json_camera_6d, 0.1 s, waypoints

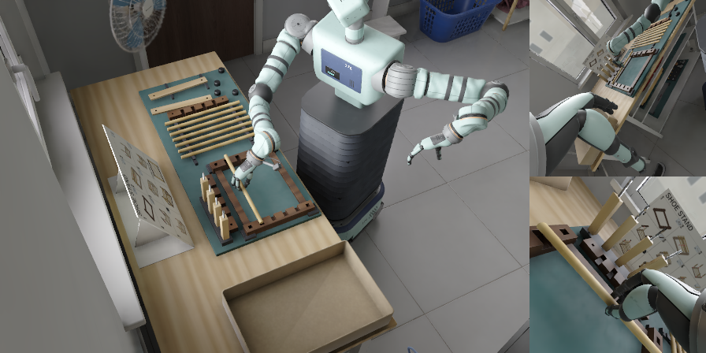R -76 35 1830, -3 62 78, -89 35 -31, 9, tips 12 30 105, 18 53 107, 2 52 108. L 505 -56 1637, -2 64 76, 99 -9 10, 81, tips 13 10 103, 18 -89 104, 3 -90 105. Base. Camera 1489, 1 -64 -76
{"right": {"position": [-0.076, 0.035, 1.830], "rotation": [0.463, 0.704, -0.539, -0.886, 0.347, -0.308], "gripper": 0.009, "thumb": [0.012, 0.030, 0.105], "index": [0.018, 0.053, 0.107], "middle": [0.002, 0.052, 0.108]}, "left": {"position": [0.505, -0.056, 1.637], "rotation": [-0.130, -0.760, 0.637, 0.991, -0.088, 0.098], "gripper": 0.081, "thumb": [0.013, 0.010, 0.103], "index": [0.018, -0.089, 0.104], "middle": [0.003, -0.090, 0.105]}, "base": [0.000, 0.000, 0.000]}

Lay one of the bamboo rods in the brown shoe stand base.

{"right": {"position": [-0.074, 0.047, 1.841], "rotation": [0.469, 0.709, -0.526, -0.883, 0.355, -0.308], "gripper": 0.000, "thumb": [0.013, 0.040, 0.102], "index": [0.018, 0.049, 0.106], "middle": [0.002, 0.047, 0.107]}, "left": {"position": [0.504, -0.057, 1.637], "rotation": [-0.137, -0.758, 0.638, 0.990, -0.093, 0.102], "gripper": 0.081, "thumb": [0.013, 0.010, 0.103], "index": [0.018, -0.089, 0.104], "middle": [0.003, -0.090, 0.105]}, "base": [0.000, 0.000, 0.000]}
